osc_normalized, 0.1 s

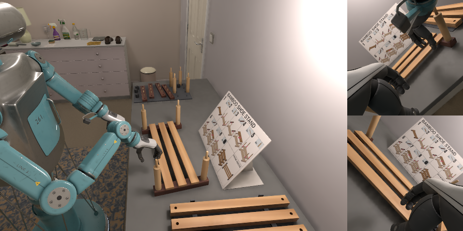R 530 -107 112, 0 0 -100, 99 13 -1, 42, tips 15 18 125, 22 75 126, 4 75 125. L 405 35 147, 0 0 -100, -100 5 0, 42, tips 15 -18 124, 21 -75 126, 4 -75 125. Base. Camera 505 -759 767, 17 82 -55, 98 -20 0

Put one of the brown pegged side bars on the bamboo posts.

[-0.001, 0.005, -0.010, 0.000, 0.000, 0.000, 0.13, 0.000, 0.000, 0.000, 0.000, 0.000, 0.000, 0.000, 0.000, 0.000, -0.006, -0.010, -0.005, 0.000, 0.000, 0.000, 0.12, 0.000, 0.000, 0.000, 0.000, 0.000, 0.000, 0.000, 0.000, 0.000, 0.000, 0.000, 0.000]
